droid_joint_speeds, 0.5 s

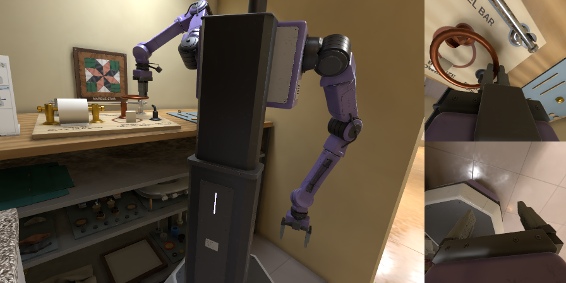R joints 38 22 40 62 -147 -25 118, 199 -242 420, 0 0 -100, 0 -100 0, 94. L joints 136 11 -81 123 73 -63 -8, 158 588 983, 1 1 -100, 100 6 1, 13. Torso joints 762. Base. Camera -738 -235 1082, 88 40 -27, 43 -90 7

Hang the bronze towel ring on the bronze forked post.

[0.01, 0.00, 0.00, 0.01, 0.00, -0.01, 0.00, 0.00, 0.05, 0.15, -0.13, 0.12, 0.04, 0.11, -0.23, 1.00, -0.002, 0.000, 0.000, 0.000]
